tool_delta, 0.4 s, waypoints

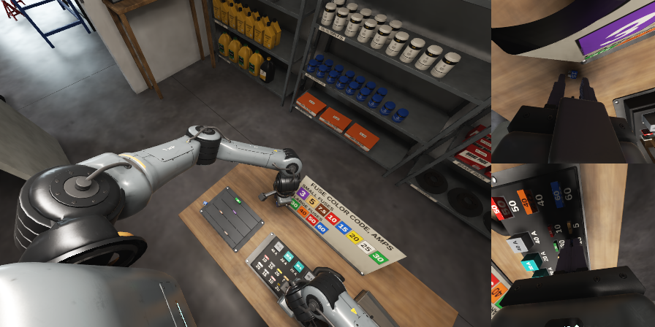R 145 823 -58, 0 100 0, -72 0 -70, 4. L 146 854 285, 0 100 0, 16 0 -99, 31. Base. Camera 893, 0 88 48, 100 0 0

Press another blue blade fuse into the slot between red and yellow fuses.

R502500513500500500496 L498499521500500501500 B500500500
